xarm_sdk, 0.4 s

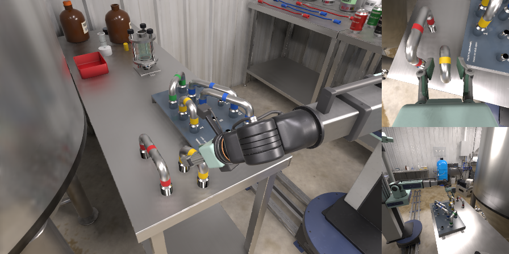R 689 -233 89, 18 -71 -68, -97 -25 0, 52. Base. Camera 910 164 556, -36 -68 -64, -87 48 -2
arm.set_servo_cartesian([689.5, -232.7, 89.1, 180.0, -47.1, -75.7])
arm.set_gripper_position(456)
base.move(0.0, 0.0, 0.0)

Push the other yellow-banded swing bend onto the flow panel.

arm.set_servo_cartesian([689.7, -232.7, 83.6, 180.0, -47.0, -75.8])
arm.set_gripper_position(102)
base.move(0.0, 0.2, 0.0)
